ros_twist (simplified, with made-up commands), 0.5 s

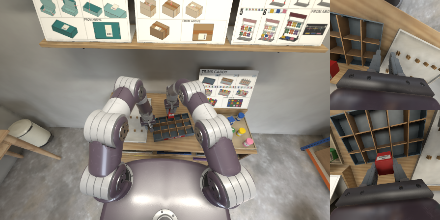R 543 -19 971, 1 1 -100, -22 97 0, 43. L 428 131 932, 2 1 -100, -22 98 1, 26. Base. Camera 16 4 1755, 57 2 -82, 4 -100 0

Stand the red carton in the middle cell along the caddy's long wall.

right_twist: {linear: {x: 0.000, y: -0.001, z: -0.111}, angular: {x: 0.00, y: 0.00, z: 0.00}}
right_gripper: {position: 0.032}
left_twist: {linear: {x: 0.000, y: 0.000, z: 0.000}, angular: {x: 0.00, y: 0.00, z: 0.00}}
left_gripper: {position: 0.026}
cmd_vel: {linear: {x: 0.000, y: 0.000}, angular: {z: 0.000}}
